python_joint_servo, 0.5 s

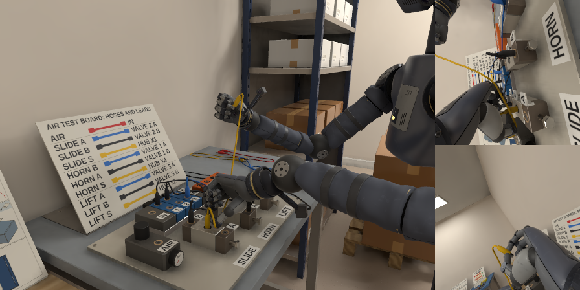R joints 41 9 -31 84 120 -40 -8, 563 87 1134, -32 94 5, 82 26 51, 0, tips 18 38 106, 19 59 108, 6 45 63, -10 43 56, -22 41 51. L joints 30 64 -42 112 37 -34 -30, 596 305 910, 71 32 -62, -43 90 -3, 12, tips 18 -28 106, 17 -68 107, 6 -43 74, -10 -41 66, -22 -39 59. Torso joints 676. Base. Camera 448 938 1251, 18 -95 -25, -98 -19 0
right.servo_j([0.719, 0.157, -0.533, 1.468, 2.101, -0.695, -0.133])
right.gripper.move(0.000)
right.move_thumb(0.018, 0.038, 0.106)
right.move_index(0.019, 0.059, 0.108)
right.move_middle(0.006, 0.045, 0.063)
right.move_ring(-0.010, 0.043, 0.056)
right.move_little(-0.022, 0.041, 0.051)
left.servo_j([0.529, 1.109, -0.732, 1.947, 0.643, -0.595, -0.515])
left.gripper.move(0.012)
left.move_thumb(0.018, -0.028, 0.106)
left.move_index(0.017, -0.068, 0.107)
left.move_middle(0.006, -0.043, 0.074)
left.move_ring(-0.010, -0.041, 0.066)
left.move_little(-0.022, -0.039, 0.059)
torso.move(0.676)
base.move(0.000, 0.000, 0.000)

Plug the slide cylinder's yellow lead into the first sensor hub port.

right.servo_j([0.719, 0.157, -0.532, 1.468, 2.103, -0.695, -0.133])
right.move_thumb(0.021, 0.058, 0.093)
right.move_index(0.022, 0.040, 0.094)
right.move_middle(0.006, 0.044, 0.064)
right.move_little(-0.021, 0.041, 0.052)
left.servo_j([0.716, 1.133, -0.783, 1.935, 1.091, -0.820, -0.612])
left.gripper.move(0.003)
left.move_thumb(0.017, -0.029, 0.107)
left.move_index(0.017, -0.065, 0.108)
left.move_middle(0.006, -0.043, 0.073)
left.move_ring(-0.010, -0.041, 0.065)
left.move_little(-0.021, -0.040, 0.059)
